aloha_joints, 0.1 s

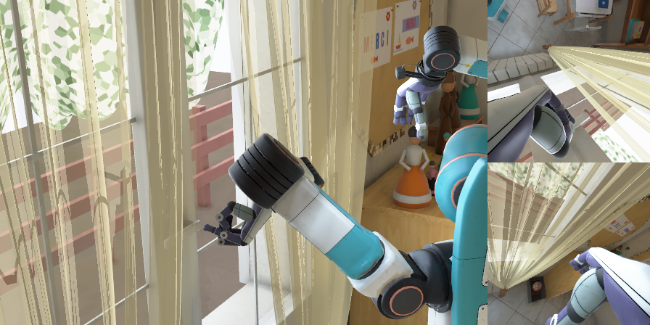R joints 145 22 -87 94 -73 98 -106, 382 9 1525, 0 0 -100, 100 0 0, 93, tips 15 -10 122, 21 103 119, 4 105 123, -13 105 119, -28 101 98. L joints 9 136 -2 137 82 -101 -69, 277 499 1385, 20 98 9, 24 -13 96, 0, tips 22 -45 80, 18 -49 119, 6 -37 87, -9 -31 78, -20 -32 71. Torso joints 540. Camera -1055 698 1976, 93 -19 -32, -22 -98 -4
[0.155, 2.375, -0.029, 2.383, 1.431, -1.761, -1.196, 0.00, 0.022, -0.045, 0.080, 0.018, -0.049, 0.119, 0.006, -0.037, 0.087, -0.009, -0.031, 0.078, -0.020, -0.032, 0.071, 2.530, 0.386, -1.521, 1.643, -1.278, 1.711, -1.857, 1.00, 0.015, -0.010, 0.122, 0.021, 0.103, 0.119, 0.004, 0.105, 0.123, -0.013, 0.105, 0.119, -0.028, 0.101, 0.098, 0.540]

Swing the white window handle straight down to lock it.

[0.178, 2.395, -0.073, 2.371, 1.412, -1.766, -1.349, 0.00, 0.021, -0.045, 0.080, 0.017, -0.049, 0.119, 0.006, -0.037, 0.087, -0.009, -0.031, 0.078, -0.020, -0.032, 0.071, 2.531, 0.386, -1.520, 1.644, -1.278, 1.711, -1.857, 1.00, 0.015, -0.010, 0.122, 0.021, 0.103, 0.119, 0.004, 0.105, 0.123, -0.013, 0.105, 0.119, -0.028, 0.101, 0.098, 0.540]
